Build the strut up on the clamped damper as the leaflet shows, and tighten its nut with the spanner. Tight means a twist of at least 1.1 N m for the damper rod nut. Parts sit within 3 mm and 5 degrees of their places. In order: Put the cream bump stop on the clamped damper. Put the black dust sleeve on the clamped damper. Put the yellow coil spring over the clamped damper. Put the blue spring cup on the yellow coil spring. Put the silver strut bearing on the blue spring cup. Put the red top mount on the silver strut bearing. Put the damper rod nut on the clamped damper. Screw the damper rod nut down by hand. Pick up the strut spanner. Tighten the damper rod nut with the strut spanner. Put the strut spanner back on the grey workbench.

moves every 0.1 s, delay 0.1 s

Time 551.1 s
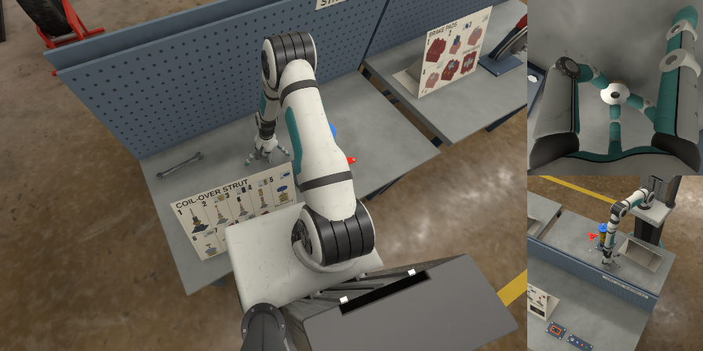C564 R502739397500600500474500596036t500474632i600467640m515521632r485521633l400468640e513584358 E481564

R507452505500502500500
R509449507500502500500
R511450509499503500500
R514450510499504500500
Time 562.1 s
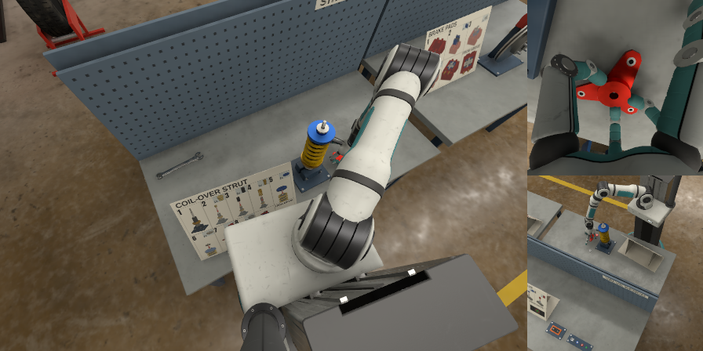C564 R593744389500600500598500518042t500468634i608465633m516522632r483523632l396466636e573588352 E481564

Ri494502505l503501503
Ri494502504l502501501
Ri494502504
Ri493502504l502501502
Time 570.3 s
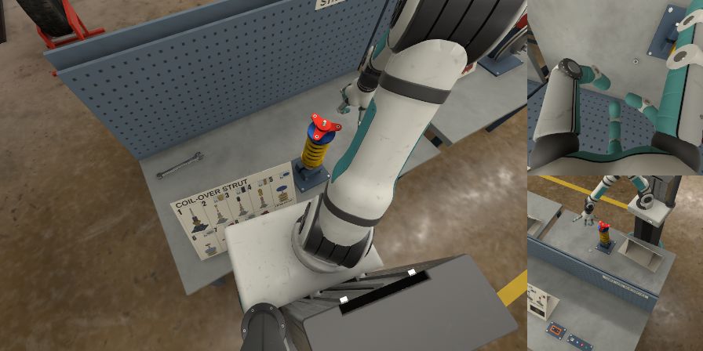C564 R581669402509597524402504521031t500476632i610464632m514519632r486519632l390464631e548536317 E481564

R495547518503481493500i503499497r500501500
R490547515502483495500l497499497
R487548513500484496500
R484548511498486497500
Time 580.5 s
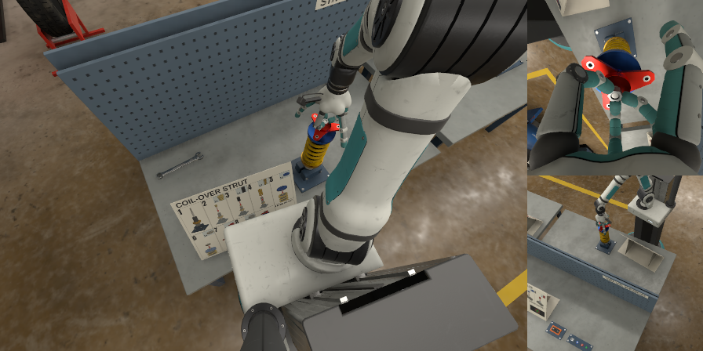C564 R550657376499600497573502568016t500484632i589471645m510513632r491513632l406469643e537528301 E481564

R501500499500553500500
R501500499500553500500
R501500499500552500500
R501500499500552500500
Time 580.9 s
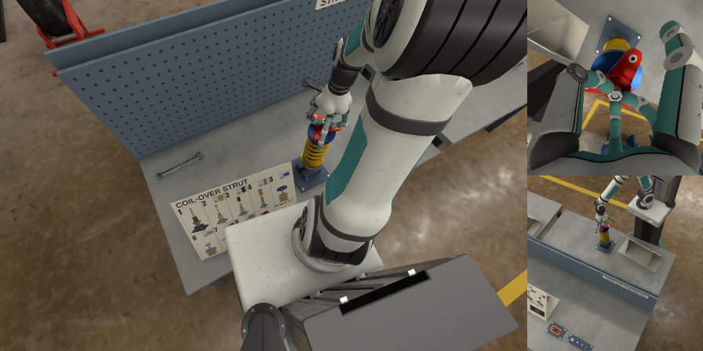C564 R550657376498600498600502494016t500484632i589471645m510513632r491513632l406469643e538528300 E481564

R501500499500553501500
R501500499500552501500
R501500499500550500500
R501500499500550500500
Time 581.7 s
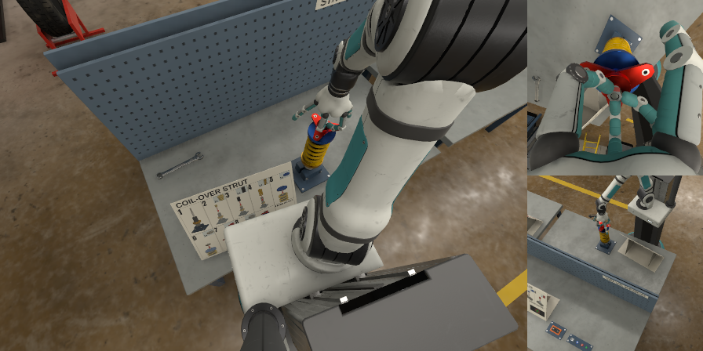C564 R549657376498600503506503400016t500484632i589471645m510513632r491513632l406469643e537528298 E481564

R501500499
hold
R501500499500499501500t500502498m499499499r500499499
R501500499500496501500t500501500m500499500r500499500
R501500499500493500500t500499500m500501500r500501500
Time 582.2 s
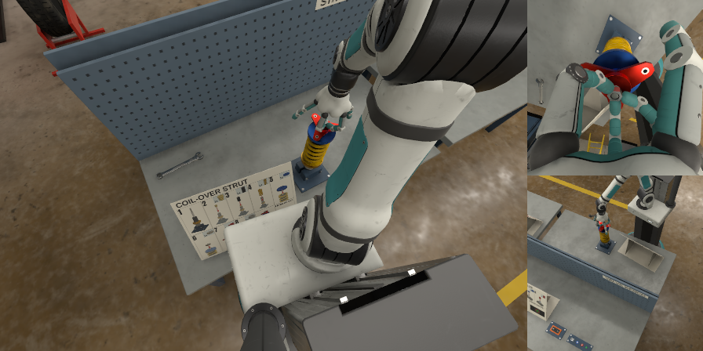C564 R549657376497600503506503400016t500483632i589471645m510513632r491513632l406469643e537528298 E481564

R501500499500489500500m501501500r500501500
R501500499500479500500t500499500r500502500
R501499500500465500500t500499500m501501500r499502500
R501499500500454500500t500497500i503499499m502502500r498503500l498499499
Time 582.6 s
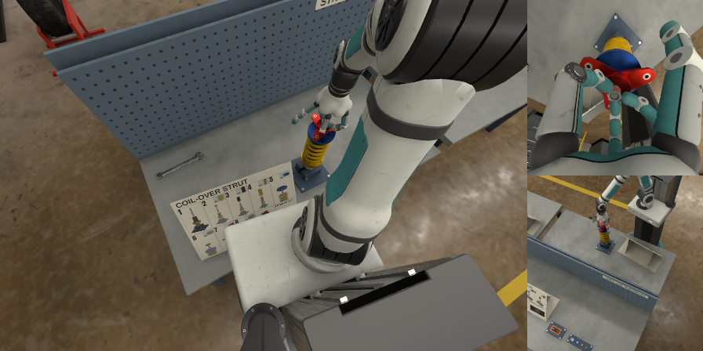C564 R549657376497600502532502405019t500482633i589471645m511514632r490514632l406469643e537528298 E481564

R501499499500450500500r498503500
R501500499501449500500i508497496r499502500l494498496
R500500500501448500500i513496492r499501500l489497492
R500499500500448500500i513496492m500501500
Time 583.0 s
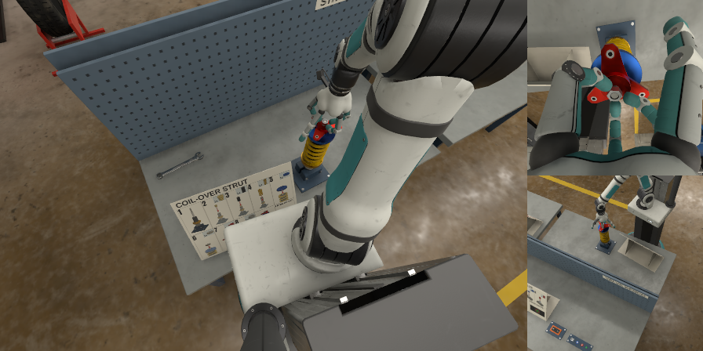C564 R550657376497600500589503454025t500479633i594469642m512516632r488517632l402468641e538528299 E481564

R501499500500448500500i512496492l489497491
R501499500500448500500i509497493
R500499500500447500500i507498494l495498495
R500499500501446500500l497499497
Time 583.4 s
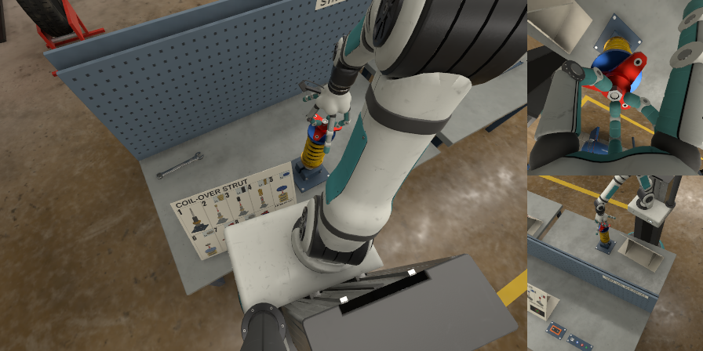C564 R550657376498600497591503541026t500479633i610464632m512517632r488517632l389464631e538528301 E481564

R500499499501446500500i503499497
R500499499500446500500
R500499499500446500500
R500499500500447500500
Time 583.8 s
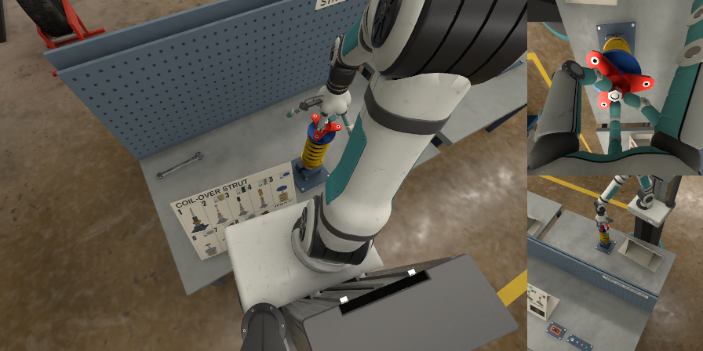C564 R549657376500600497540502592026t500479633i612463629m512517632r488517632l388464630e537528301 E481564

R501499499501448500500
R501499499501448500500
R500499499500449499500
R500500499500449499500
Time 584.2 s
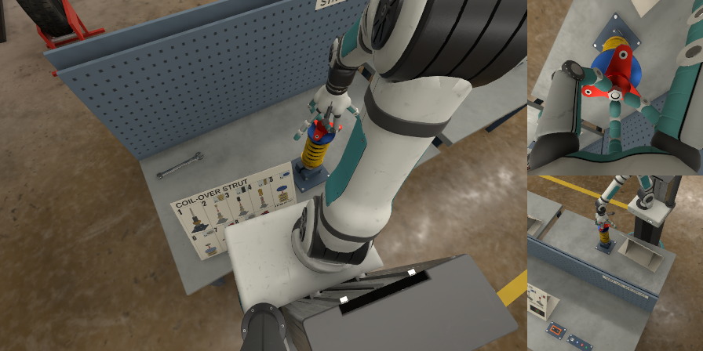C564 R549657376503600499453502588026t500479633i612463629m512517632r488517632l388464630e537528299 E481564

R500500499500450500500
R500499499500451500500
R500499499500451500500
R500499499500450500500
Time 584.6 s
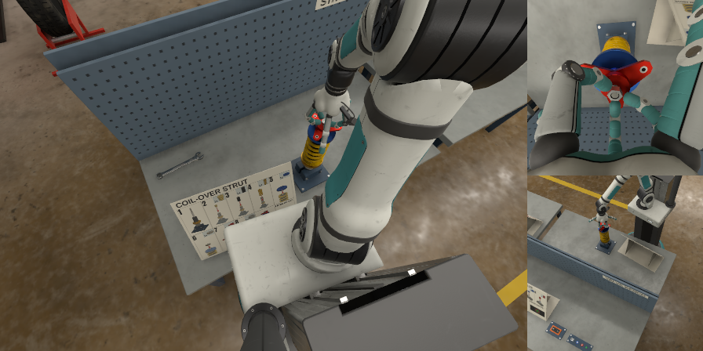C564 R549657376503600501409502540026t500479633i613463629m512517632r488517632l388464630e537528299 E481564

R501499499500450500500
R501499499501450500500
R501499499501451500500
R501499499500451500500
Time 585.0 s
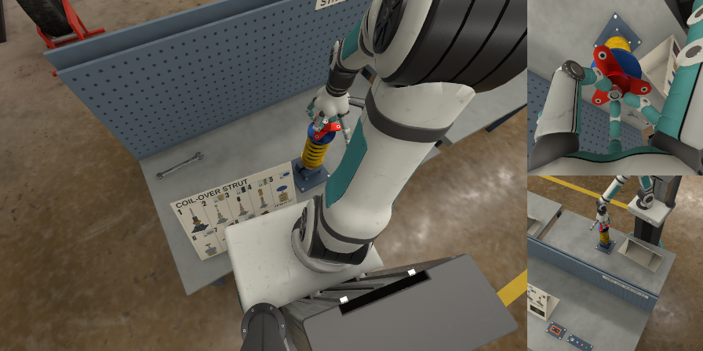C564 R549657376501600503406502465026t500479633i613463629m512517632r488517632l388464630e537528298 E481564

R501499499500450500500
R501499499501450500500
R501499499501460500500
R500500500500480500500
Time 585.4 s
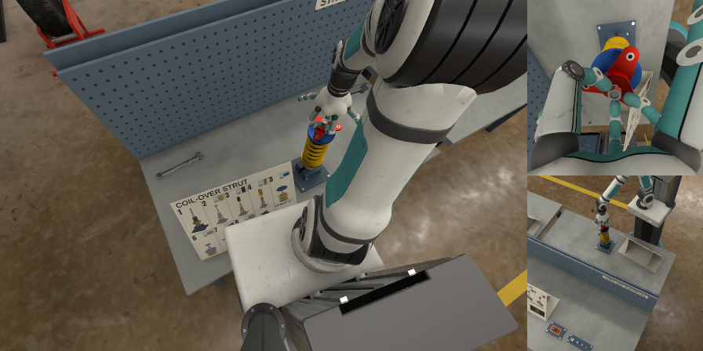C564 R549656375499600503454502411026t500479633i613463629m512517632r488517632l388464630e537527297 E481564

R500500500
hold
hold
R501499499500503500500t500503500m498498500r501498500
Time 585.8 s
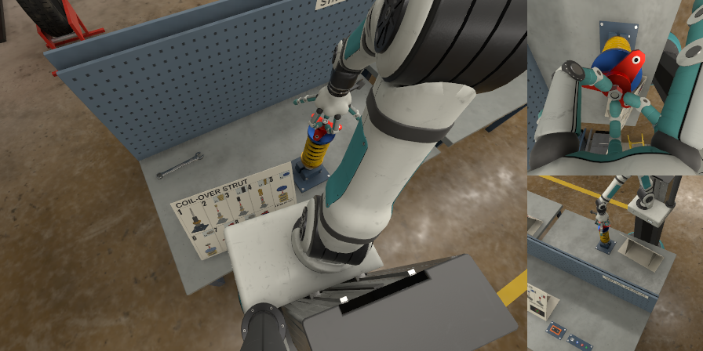C564 R549657376499600503464502407026t500479633i613463629m512517632r488517632l388464630e537528298 E481564

R501499499500506500500t500505500m497496500r503496500
R500499499500511500500t500505500
R500500499500517500500t500504500m497496500r503496500
R500500499500530500500t500502498m500499499r500499499
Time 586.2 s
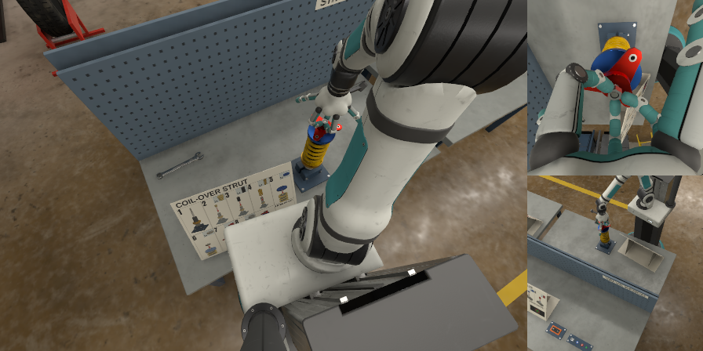C564 R549656376499600503452502413018t500483633i613463629m510514632r490514633l388464630e537527297 E481564

R500500500500543500500t500504496i497501503m498498497r501497497l503501503
R500500500500548500500t500507494i495502505m497496496r503495496l506502505
R500499500500549500500i494502505m496496496r503495496
R500499500500550500500t500507495i494502505r503494496l506502505
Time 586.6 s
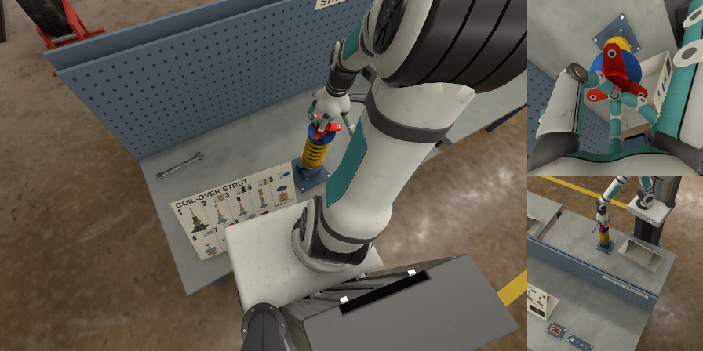C564 R549657376501600503409502459016t500484632i610464632m510512631r491514632l392465633e537527297 E481564

R501499500500550500500i494502505l506502505
R501499500500549500500i494502505l506502504
R500499500500549500500i494502504m496495496l506502504
R501499500500550501500t500507495i494502504l507502504
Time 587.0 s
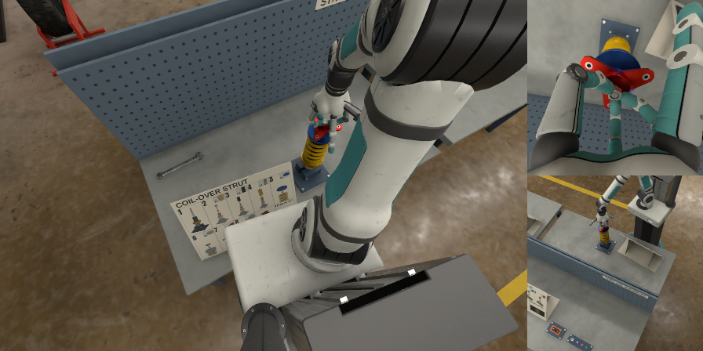C564 R549657376503600501406502533016t500484632i602467638m509513631r491514631l399467638e537528298 E481564

R501499500500551501500i494502504l507502504
R501499500500551500500i493502504l507502504
R501499500500551500500l507502504
R501499500500552500500
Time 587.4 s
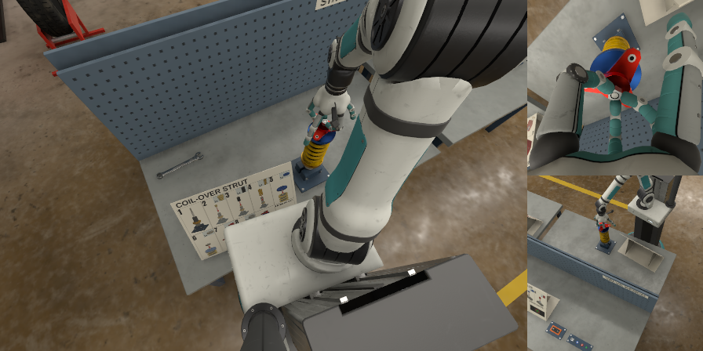C564 R549657376503600499456502590016t500484632i595469643m510513631r491514631l406469643e537528299 E481564

R501499499500553501500i497501501
R501499499500553501500
R501499499499554500500i497501501
R501499499500554500500
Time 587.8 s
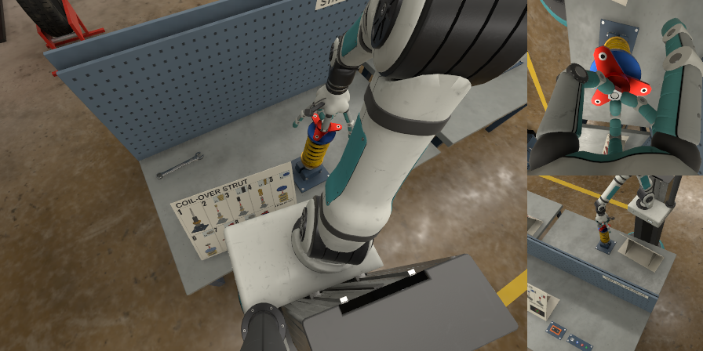C564 R549657376501600497535502594016t500484632i591470644m510513631r491514631l410471645e537528300 E481564

R501499499500554500500
R501499499500554501500
R501499499500554501500
R501499499500553500500
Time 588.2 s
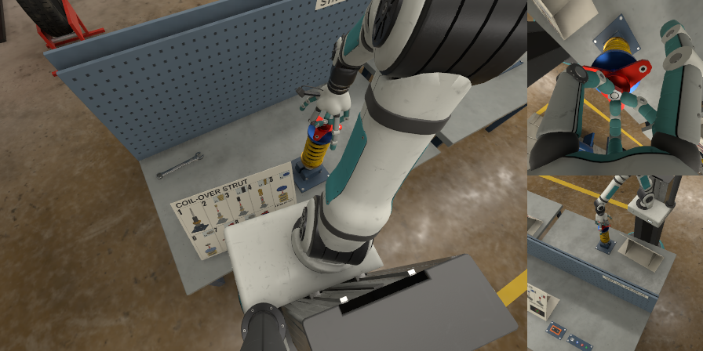C564 R549657376498600498593503537016t500484632i589471645m509513631r491513631l410471645e537528301 E481564

R501499499500552500500
R501499498500552500500
R501499498500552500500
R500499499500552500500
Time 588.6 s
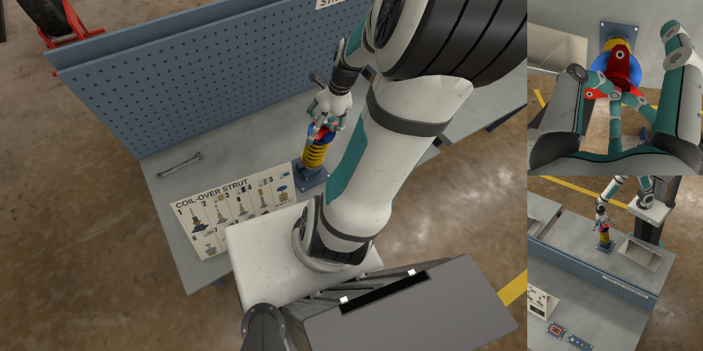C564 R550657376497600499591502459016t500484632i589471645m509512631r491513631l410471645e538528300 E481564

R500499499500552500500
R500499499500551500500
R500499499500550500500
R500499499500543501500
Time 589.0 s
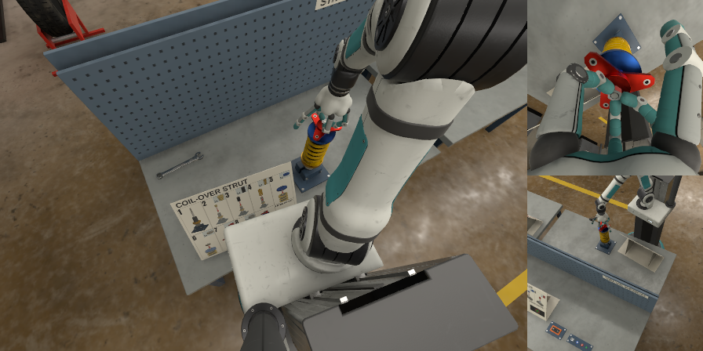C564 R549657376498600502535502406016t500484632i589471645m509513631r491513631l410471645e537528299 E481564

R500499499500524501500
R500499499500508500500
hold
hold
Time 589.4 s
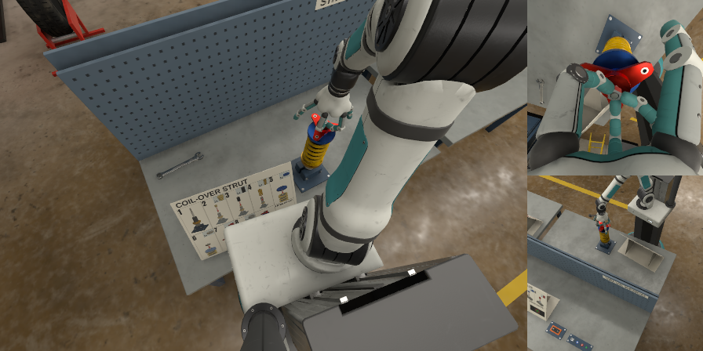C564 R549657376498600502504502400016t500484632i589471645m509513631r491513631l410471645e537528298 E481564

R500499499500497500500t500505497m497497498r502496498
R500499499500494500500t500501499m499499499r500499499
R500499499500490500500t500499500m501500500r500501500
R501499499500484500500m501501500
